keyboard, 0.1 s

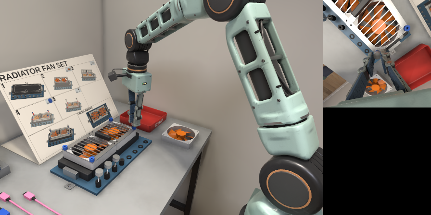R -62 399 747, 0 100 0, -60 0 80, 19. Base. Camera 505, 4 42 91, 100 -9 0

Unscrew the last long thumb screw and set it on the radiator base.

> q12 x8
